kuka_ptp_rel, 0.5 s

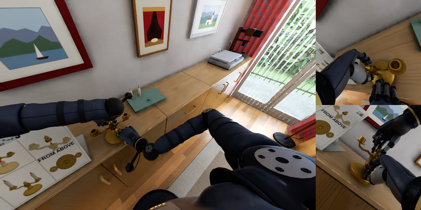R joints 54 30 -103 115 -37 -61 99, 485 61 40, 56 33 -76, 65 38 65, 2, tips 15 39 124, 23 56 125, 7 56 125, -10 40 66, -21 39 60. L joints 95 18 -107 105 60 -98 128, 532 89 119, 1 0 -100, -77 -63 0, 32, tips 15 -23 124, 24 -70 125, 7 -70 125, -10 -40 66, -22 -40 59. Torso joints 790. Base. Camera 141 -3 592, 64 -29 -71, -39 -92 2

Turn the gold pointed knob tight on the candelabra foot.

R: PTP_REL {A1 -0.01, A2 -0.04, A3 0.00, A4 0.01, A5 0.01, A6 -0.05, A7 -0.04}
R: GRIP(20.8)
L: PTP_REL {A1 0.19, A2 0.32, A3 -0.12, A4 0.54, A5 -0.40, A6 0.49, A7 -0.59}
L: GRIP(21.2)
L: SET_thumb({thumb_x 0.2, thumb_y -1.5, thumb_z 0.1})
L: SET_index({index_x 0.0, index_y 7.2, index_z 0.1})
L: SET_middle({middle_x 0.0, middle_y 9.2, middle_z 0.1})
